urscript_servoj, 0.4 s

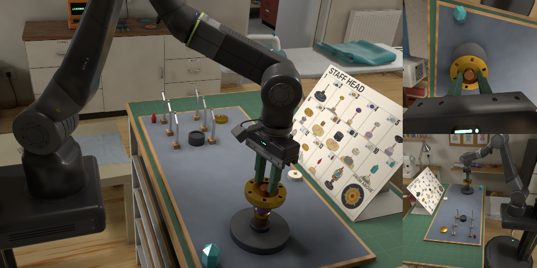R joints 26 38 76 0 67 137, 512 -297 1026, 0 0 -100, -29 96 0, 32. Torso joints 490. Base. Camera 146 -908 1539, 28 82 -50, 95 -30 4
servoj([0.4597, 0.6620, 1.3192, -0.0009, 1.1626, 2.3874])
rq_move(181)
set_torso([0.490])
set_base([0.000, 0.000, 0.0000])

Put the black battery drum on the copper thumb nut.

servoj([0.3578, 0.5740, 1.3991, -0.0016, 1.1732, 2.4356])
rq_move(89)
